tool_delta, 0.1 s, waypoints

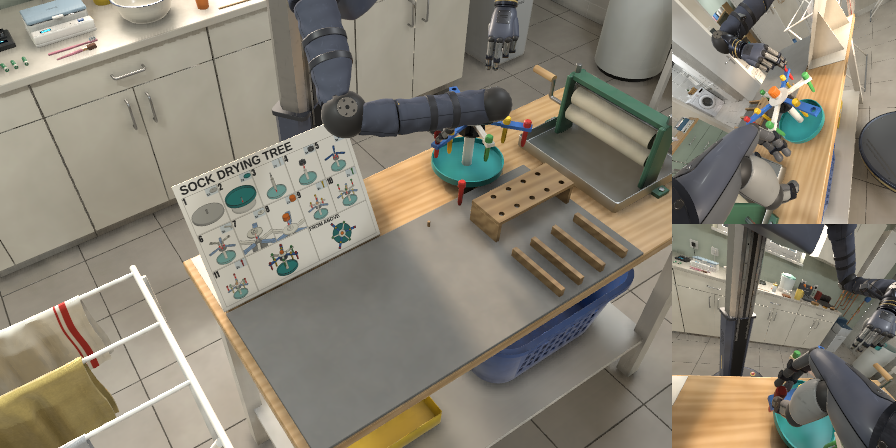R 197 929 1221, -33 93 12, -10 -16 98, 12, tips 15 33 124, 23 59 125, 6 60 125, -11 43 56, -22 41 51. L 376 922 1524, 0 100 0, 22 0 98, 35, tips 15 -22 124, 23 -72 125, 6 -72 125, -10 -40 66, -21 -39 60. Base. Camera 1984, -4 71 71, 100 5 0

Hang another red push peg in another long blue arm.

R495497514500500500488t501510496i499494498m500496498r500500500l501499501 L500501500500501500500t499499500i500500500m500500500r500500500l500500500 B500500500
